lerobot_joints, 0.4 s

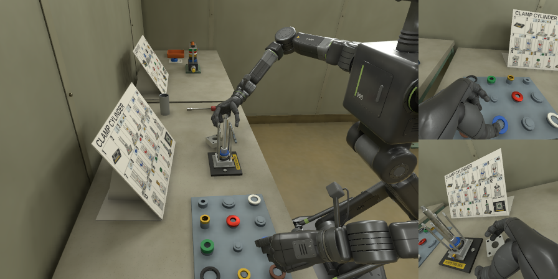R joints 98 61 -129 100 -135 -12 -74, 511 -185 83, 0 85 -53, 100 0 0, 60, tips 15 9 124, 24 84 125, 6 84 125, -10 40 66, -22 39 59. L joints 56 83 -74 99 118 -20 14, 482 370 69, 13 -66 -74, -98 -20 0, 30, tips 15 -16 124, 15 -77 125, 6 -44 73, -10 -40 65, -22 -39 59. Torso joints 273. Base. Camera 678 780 614, -8 -85 -53, -100 8 2
{"right_j1.pos": 98.0, "right_j2.pos": 60.6, "right_j3.pos": -128.8, "right_j4.pos": 99.7, "right_j5.pos": -135.1, "right_j6.pos": -12.2, "right_j7.pos": -73.9, "right_grip.pos": 62, "right_thumb_x.pos": 15.0, "right_thumb_y.pos": 9.3, "right_thumb_z.pos": 124.4, "right_index_x.pos": 23.8, "right_index_y.pos": 84.1, "right_index_z.pos": 125.4, "right_middle_x.pos": 6.4, "right_middle_y.pos": 83.8, "right_middle_z.pos": 125.1, "right_ring_x.pos": -9.6, "right_ring_y.pos": 40.3, "right_ring_z.pos": 65.8, "right_little_x.pos": -21.6, "right_little_y.pos": 38.7, "right_little_z.pos": 59.4, "left_j1.pos": 55.5, "left_j2.pos": 83.3, "left_j3.pos": -74.2, "left_j4.pos": 98.5, "left_j5.pos": 117.9, "left_j6.pos": -20.1, "left_j7.pos": 13.9, "left_grip.pos": 31, "left_thumb_x.pos": 15.1, "left_thumb_y.pos": -15.7, "left_thumb_z.pos": 124.5, "left_index_x.pos": 15.0, "left_index_y.pos": -77.3, "left_index_z.pos": 125.4, "left_middle_x.pos": 6.3, "left_middle_y.pos": -43.5, "left_middle_z.pos": 73.3, "left_ring_x.pos": -10.1, "left_ring_y.pos": -40.3, "left_ring_z.pos": 65.3, "left_little_x.pos": -21.6, "left_little_y.pos": -38.9, "left_little_z.pos": 59.1, "t1.pos": 272.5, "forward.pos": 0.0, "left.pos": 0.0, "turn_left.pos": 0.0}

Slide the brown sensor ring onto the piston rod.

{"right_j1.pos": 98.0, "right_j2.pos": 60.6, "right_j3.pos": -128.8, "right_j4.pos": 99.7, "right_j5.pos": -135.1, "right_j6.pos": -12.2, "right_j7.pos": -73.9, "right_grip.pos": 62, "right_thumb_x.pos": 15.1, "right_thumb_y.pos": 8.5, "right_thumb_z.pos": 124.4, "right_index_x.pos": 23.8, "right_index_y.pos": 83.3, "right_index_z.pos": 125.4, "right_middle_x.pos": 6.5, "right_middle_y.pos": 83.1, "right_middle_z.pos": 125.1, "right_ring_x.pos": -9.7, "right_ring_y.pos": 41.1, "right_ring_z.pos": 65.3, "right_little_x.pos": -21.4, "right_little_y.pos": 38.7, "right_little_z.pos": 59.5, "left_j1.pos": 47.0, "left_j2.pos": 83.6, "left_j3.pos": -69.5, "left_j4.pos": 88.9, "left_j5.pos": 142.7, "left_j6.pos": -24.0, "left_j7.pos": -14.0, "left_grip.pos": 32, "left_thumb_x.pos": 15.1, "left_thumb_y.pos": -14.7, "left_thumb_z.pos": 124.4, "left_index_x.pos": 15.2, "left_index_y.pos": -78.0, "left_index_z.pos": 125.5, "left_middle_x.pos": 6.2, "left_middle_y.pos": -43.5, "left_middle_z.pos": 73.6, "left_ring_x.pos": -9.8, "left_ring_y.pos": -40.3, "left_ring_z.pos": 66.2, "left_little_x.pos": -21.6, "left_little_y.pos": -38.9, "left_little_z.pos": 59.1, "t1.pos": 272.5, "forward.pos": 0.0, "left.pos": 0.0, "turn_left.pos": 0.0}
